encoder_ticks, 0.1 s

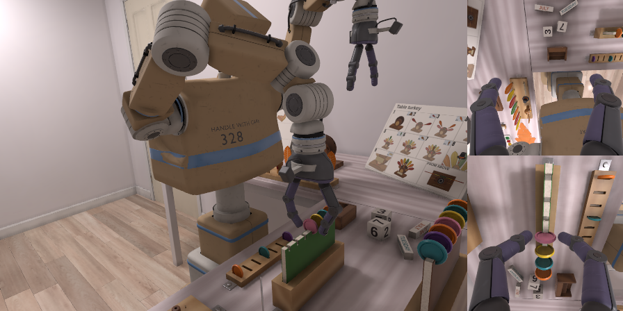R joints 125 14 -122 94 -65 30 -12, 420 -171 136, 0 0 -100, -100 0 0, 37, tips 0 -27 146, 0 27 147. L joints 161 -4 -142 72 -80 80 -133, 371 173 384, 0 0 -100, 0 -100 0, 126, tips 0 75 146, 0 -74 147. Torso joints 436. Base. Camera 718 -642 424, -71 66 -25, 70 71 -8
3473,2202,663,3118,1313,2389,1913,37,0,-27,146,0,27,147,3882,2000,428,2872,1143,2961,539,126,0,75,146,0,-74,147,436,0,0,2048

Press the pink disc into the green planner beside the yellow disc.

3472,2202,663,3118,1313,2388,1913,26,0,-21,146,0,21,147,3882,2000,428,2872,1143,2961,539,126,0,75,146,0,-74,147,436,0,0,2048
